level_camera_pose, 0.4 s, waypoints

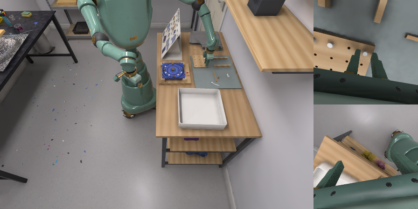R -149 739 644, 0 100 0, -76 0 64, 110. L 407 952 1099, -1 100 1, 2 1 -100, 26. Base. Camera 1797, -1 82 58, 100 2 0
R463685411500600500424500564110 L602738525499600501502501400026 B500500500

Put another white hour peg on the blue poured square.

R463685411500600500424500565110 L602741525499600501502501400026
